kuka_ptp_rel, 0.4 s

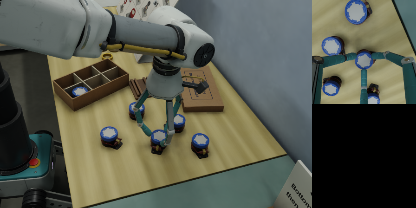R joints 71 61 -96 84 -97 66 -13, 506 -358 38, 0 0 -100, -78 -62 0, 38, tips 0 -25 199, 22 13 199, -22 13 199. Torso joints 461. Base. Camera 370 -902 624, 16 74 -66, 98 -16 6

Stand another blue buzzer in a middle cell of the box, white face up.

PTP_REL {A1 2.94, A2 1.99, A3 1.27, A4 3.41, A5 0.57, A6 4.05, A7 0.85}
GRIP(23.8)
